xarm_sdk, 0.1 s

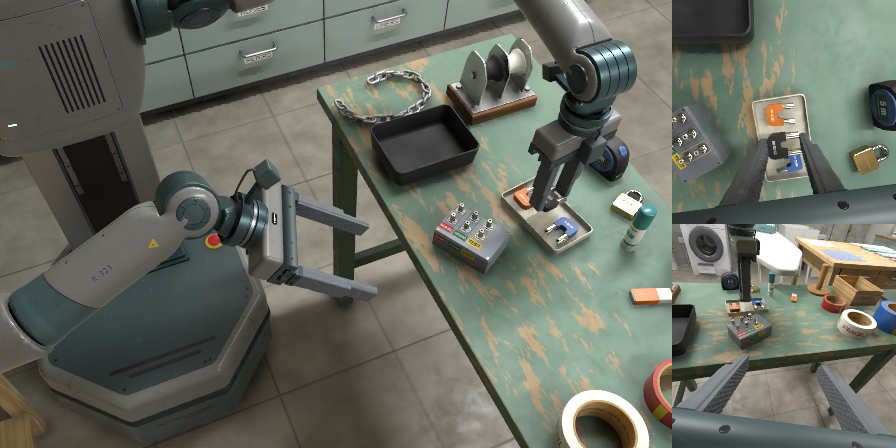R 506 339 126, 27 80 -54, 95 -32 0, 100. L 468 696 55, -1 0 -100, -14 99 0, 44. Camera 979 105 905, -56 23 -80, 38 92 0
right.set_servo_cartesian([506.1, 339.2, 125.5, 179.8, -57.1, 71.7])
right.set_gripper_position(663)
left.set_servo_cartesian([467.5, 695.6, 55.4, -180.0, -0.5, -171.7])
left.set_gripper_position(295)

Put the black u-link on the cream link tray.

right.set_servo_cartesian([506.0, 339.1, 125.6, 179.8, -57.1, 71.7])
left.set_servo_cartesian([466.4, 699.3, 51.0, -180.2, -0.3, -171.4])
left.set_gripper_position(229)
